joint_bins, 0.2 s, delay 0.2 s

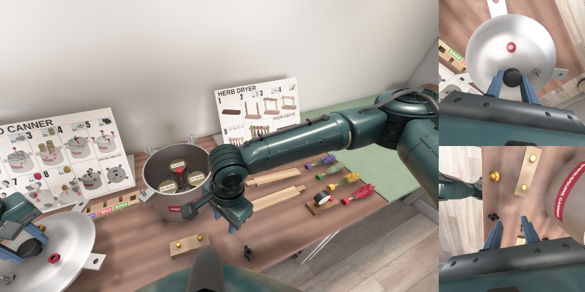R joints 92 21 -105 118 84 -77 -33, 328 -28 130, 1 -1 -100, 75 66 0, 39. L joints 101 98 -111 130 -98 85 88, 284 402 151, -2 1 -100, -83 56 2, 35. Torso joints 483. Base. Camera 115 1 569, 75 -4 -65, -5 -100 0

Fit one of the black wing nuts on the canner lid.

128 128 128 128 128 128 128 91 128 128 128 128 128 128 128 0 128 131 121 122
